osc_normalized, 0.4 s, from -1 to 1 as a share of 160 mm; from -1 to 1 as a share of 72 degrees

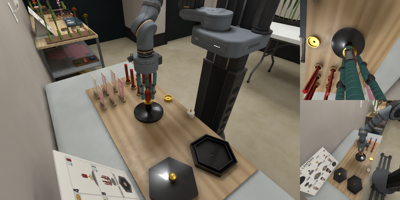R 504 47 122, 0 0 -100, 49 87 0, 36. Base. Camera 808 582 594, -39 -67 -63, -85 53 -3

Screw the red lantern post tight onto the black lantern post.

[0.000, 0.000, 0.000, 0.000, 0.000, 0.004, 0.65, 0.000, 0.000, 0.000]
